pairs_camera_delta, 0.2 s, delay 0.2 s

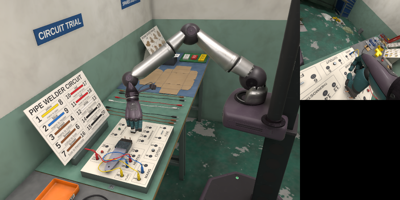R -47 137 1119, 10 87 49, 9 48 -87, 0, tips 17 35 107, 18 57 108, 6 44 75, -10 40 66, -21 39 60. Base. Camera 1591, -7 -86 -50

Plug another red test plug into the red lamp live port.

position x=+50 y=-60 z=+91 rotation rx=+0.2 ry=+7.8 rz=+1.5 grip=+1 thumb thumb_x=+0 thumb_y=+1 thumb_z=-1 index index_x=+0 index_y=-2 index_z=-1 middle middle_x=+0 middle_y=+0 middle_z=-1 ring ring_x=+0 ring_y=+1 ring_z=+0 little little_x=+1 little_y=+0 little_z=+0 | base forward=+0 left=+0 turn_left=+0.0
